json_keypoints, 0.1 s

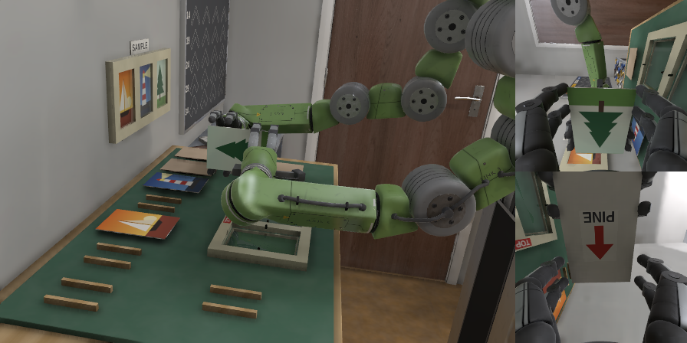R 563 -27 182, -1 100 0, 1 0 100, 106, tips 18 -61 147, 18 61 147, -18 61 147, -18 -61 147. L 459 -10 182, 4 -100 0, -1 0 -100, 97, tips 18 57 147, 18 -56 147, -18 -56 147, -18 57 146. Base. Camera 352 924 489, 12 -93 -35, -99 -15 7
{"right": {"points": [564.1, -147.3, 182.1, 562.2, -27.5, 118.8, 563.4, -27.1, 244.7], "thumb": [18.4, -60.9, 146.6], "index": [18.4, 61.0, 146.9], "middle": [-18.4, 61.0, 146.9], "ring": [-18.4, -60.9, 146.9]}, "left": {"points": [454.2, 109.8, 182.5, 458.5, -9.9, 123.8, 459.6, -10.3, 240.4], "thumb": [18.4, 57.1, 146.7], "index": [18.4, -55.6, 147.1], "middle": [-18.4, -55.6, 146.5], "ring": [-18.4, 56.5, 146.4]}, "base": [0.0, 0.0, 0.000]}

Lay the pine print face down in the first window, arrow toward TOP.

{"right": {"points": [564.2, -140.2, 182.2, 562.4, -20.3, 118.8, 563.8, -20.1, 245.2], "thumb": [18.4, -60.6, 146.6], "index": [18.4, 61.3, 146.9], "middle": [-18.4, 61.3, 146.9], "ring": [-18.4, -61.2, 146.9]}, "left": {"points": [454.2, 109.6, 182.6, 458.5, -10.1, 131.2, 459.5, -10.5, 233.0], "thumb": [18.4, 55.0, 147.0], "index": [18.4, -50.8, 147.8], "middle": [-18.4, -48.9, 147.3], "ring": [-18.4, 48.4, 147.3]}, "base": [0.1, -0.1, 0.000]}
